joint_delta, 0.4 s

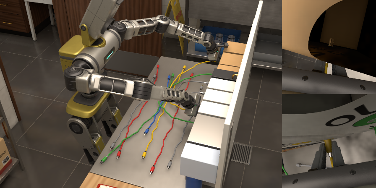R joints 86 -6 -129 63 -113 18 -73, 550 138 57, 44 50 -74, 1 -83 -56, 14. L joints 73 59 -95 49 74 -45 -4, 545 615 72, 36 36 -86, -2 -92 -39, 14. Torso joints 450. Base. Camera 813 -1282 1297, -31 72 -62, 93 37 -4

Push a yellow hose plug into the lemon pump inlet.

R500504504503495500503515 L500502503502496502504515 B500500500
